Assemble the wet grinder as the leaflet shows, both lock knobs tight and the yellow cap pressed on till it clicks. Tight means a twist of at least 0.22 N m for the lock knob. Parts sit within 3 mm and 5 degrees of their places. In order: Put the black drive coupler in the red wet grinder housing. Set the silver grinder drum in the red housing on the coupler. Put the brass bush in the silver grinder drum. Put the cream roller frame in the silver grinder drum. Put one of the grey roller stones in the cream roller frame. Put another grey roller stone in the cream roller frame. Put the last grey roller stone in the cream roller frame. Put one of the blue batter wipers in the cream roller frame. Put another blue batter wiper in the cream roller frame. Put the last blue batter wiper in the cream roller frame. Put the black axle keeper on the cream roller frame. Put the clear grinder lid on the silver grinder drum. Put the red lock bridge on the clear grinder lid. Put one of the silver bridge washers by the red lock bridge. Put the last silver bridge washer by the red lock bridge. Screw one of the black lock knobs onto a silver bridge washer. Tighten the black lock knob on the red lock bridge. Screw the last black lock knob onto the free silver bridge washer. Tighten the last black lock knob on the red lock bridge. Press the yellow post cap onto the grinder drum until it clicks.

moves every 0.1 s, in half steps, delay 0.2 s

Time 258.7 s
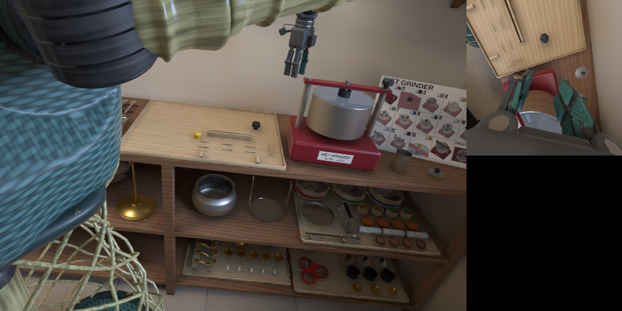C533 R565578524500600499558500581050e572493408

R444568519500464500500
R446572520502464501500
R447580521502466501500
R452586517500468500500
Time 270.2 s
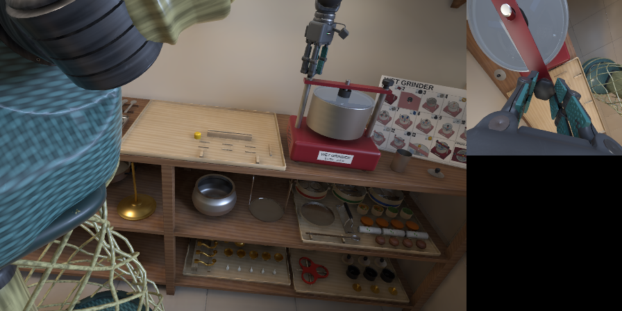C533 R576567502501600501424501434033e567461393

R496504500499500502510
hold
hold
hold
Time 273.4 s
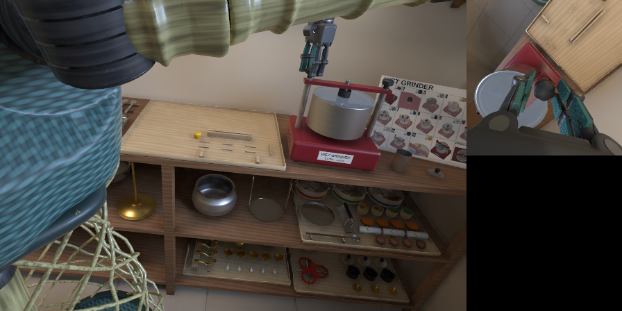C533 R576568502500600501450500587043e582492383

R497498501500430500500
R499500502500446500500
R500500500500466500500
R497498501500486500500
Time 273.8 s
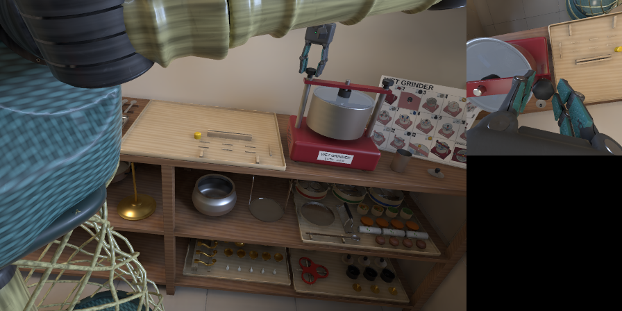C533 R576568502500600500410500544043e583494383

R497498501
hold
R500500500500500500460
R500500500500500500460
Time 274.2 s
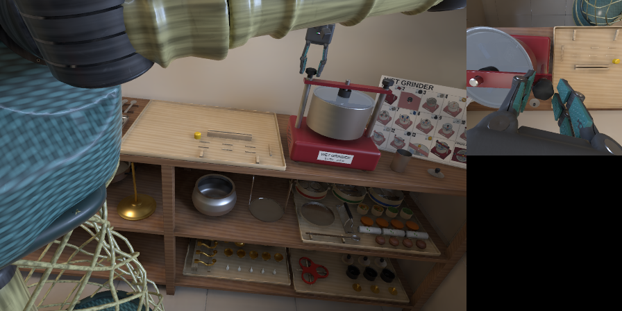C533 R575568502500600500406500534043e583495383

R500500500500500500460
R497498501500500500490
R497498501500512500490
R497498501500534500490
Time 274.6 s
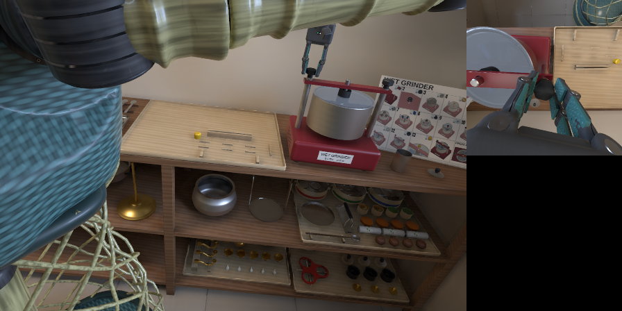C533 R576568502500600500406500534033e583495383

R496500500500562500500e492470507
R496500500500586500500e484444510
R497500501500600500500
R497500501500604500500
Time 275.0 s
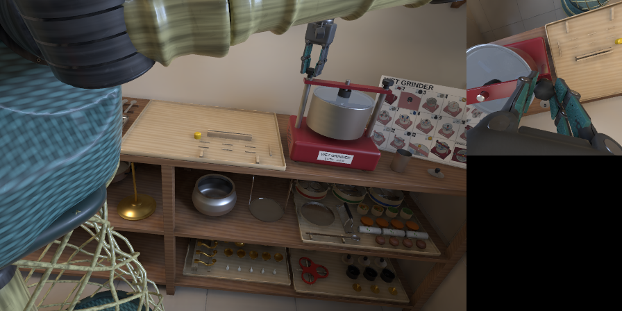C533 R576568502500600500423500564033e582492383

R498500499500606500500
R498500499500606500500
R498500499500606500500
R498500499500604500500
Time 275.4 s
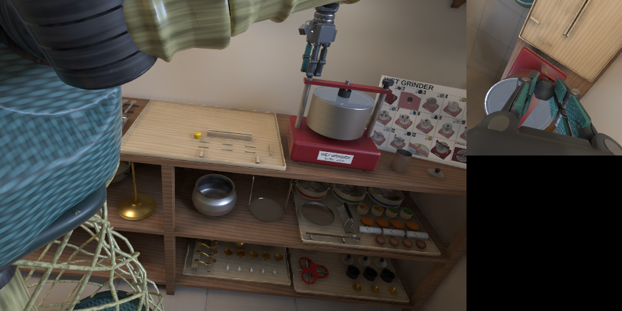C533 R576568502500600500491500600033e580485385

R499500497500604500500
R499500497500606500500
R497500496500606500500
R497500496500604500500
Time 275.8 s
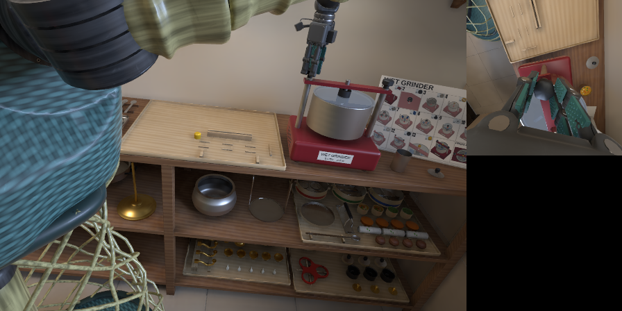C533 R576568502500600500565500576033e578480386

R497500496500604500500
R497500496500606500500
R497500496498606499500
R497500496498604499500
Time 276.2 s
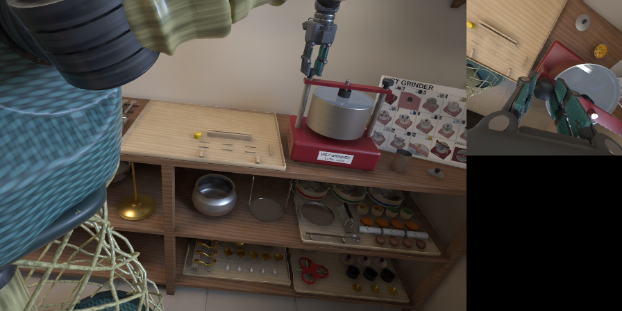C533 R576568502500600501600500507033e576475387

R497500496500604500500e479464512
R495500497498606499500
R495500497498606499500
R495500497499606502500
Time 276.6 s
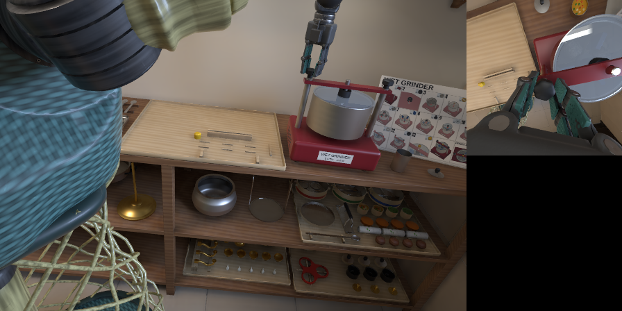C533 R576568502500600501575500434033e572468389

R495500497499608502500
R495500497498610499500
R495500497498610499500
R495500497500600500500
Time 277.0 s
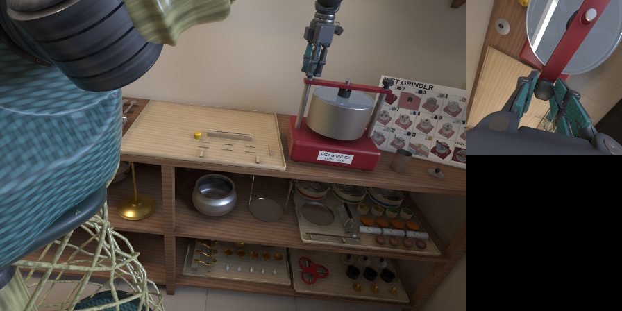C533 R576568502500600501503501400033e567461393

R495500497500584500500
R495500497498568499500
R495500497498552499500
R496500498499532502500
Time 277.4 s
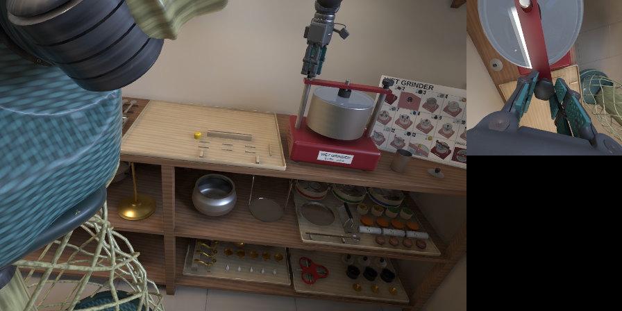C533 R576568502500600501438501422033e561454397

R496500498499514502500
hold
hold
R496500498500498500510
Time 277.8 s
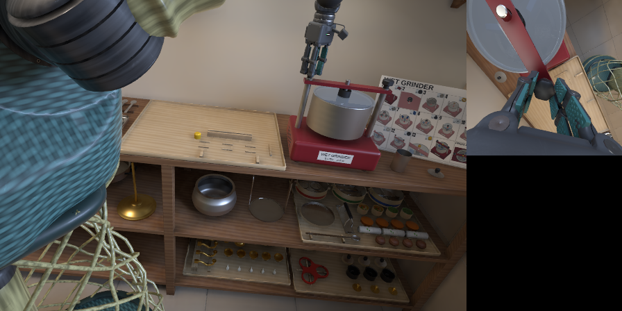C533 R576568502501600500423501436033e558452399

hold
hold
hold
R498500499499494502500
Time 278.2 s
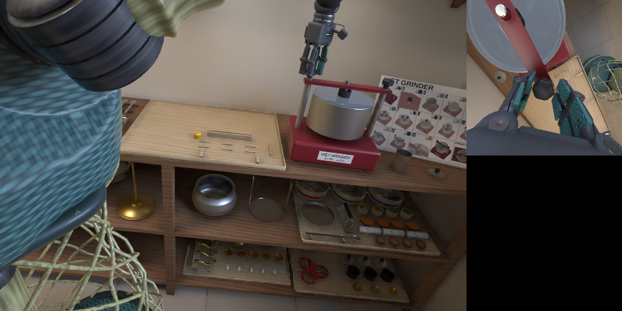C533 R576568502501600501423501436043e558451399

R498500499499474502500
R500500500500450500500
R500500500500422500500
R499498502500400500500
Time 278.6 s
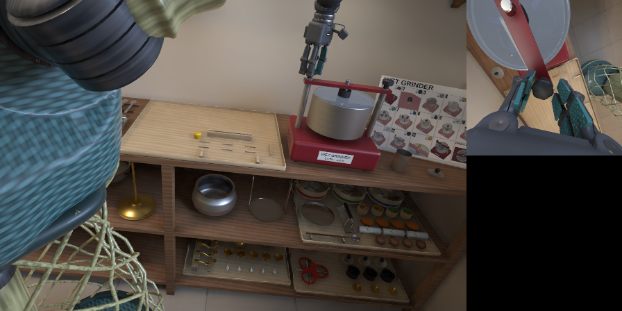C533 R575568502500600500433500426043e559453398

R499498502500390500500e529532481
R498500499500390500500
R500500500500390500500
R499500502500390500500
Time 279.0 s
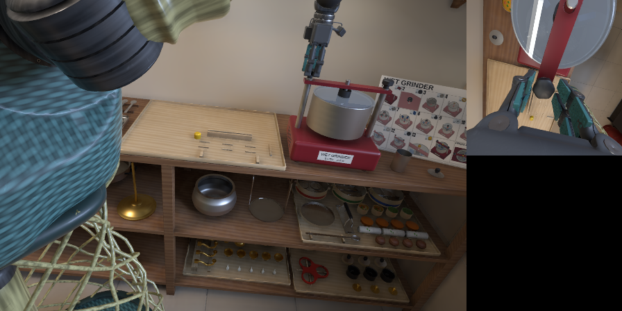C533 R576567502500600500501500400043e565459394

R499500502500392500500
R498500499500394500500
R498500499499396502500
R497500501499396502500
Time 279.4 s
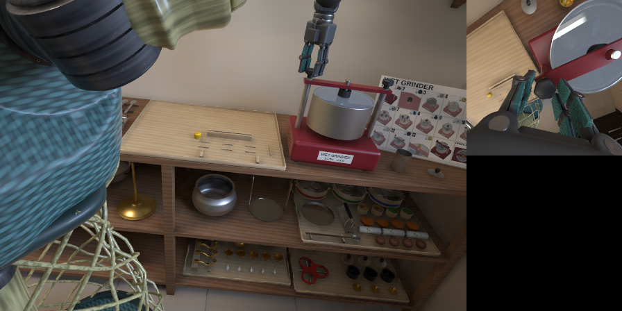C533 R576568502501600500574499433043e571467391

R499500502502396501500
R500500500502396501500
R500498500500394500500
R500500500500394500500
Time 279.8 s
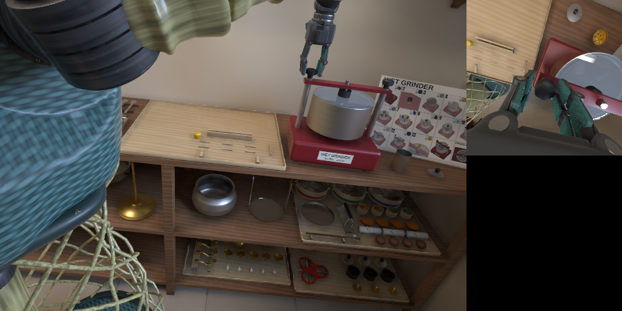C533 R575568502500600500600500505043e575473388

R497500501500396500500
R497500501500396500500
R498500499500396500500
R500500500500394500500
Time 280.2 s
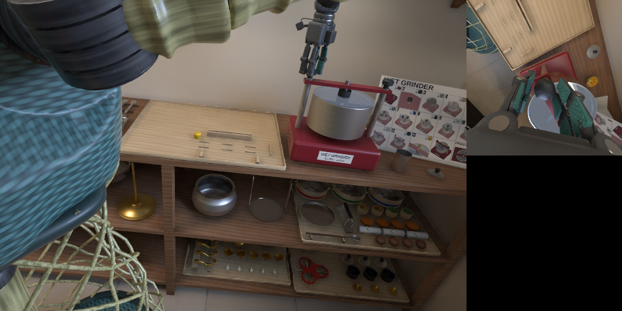C533 R575568502500600500566500575043e578479386

R499500502500394500500e511530496
R499498502498396499500
R498500499498396499500
R498500499500396500500
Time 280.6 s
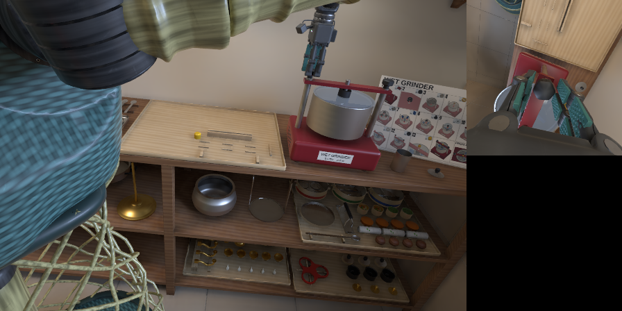C533 R576567502500600500492500600043e580485385

R497500501500400500500e511536496
R499498502500412500500
R500500500500428500500
R500500500500444500500
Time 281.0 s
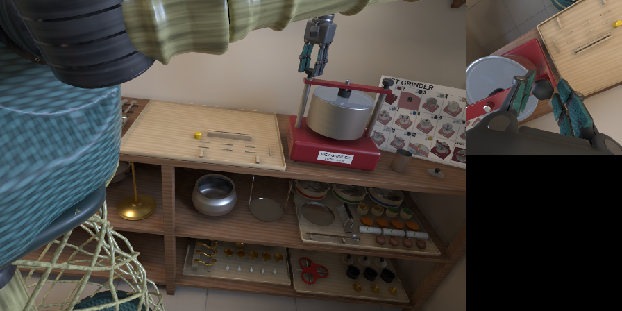C533 R575567502500600500426500567043e582490384

R498500499500460500500
R497498501500480500500
hold
hold
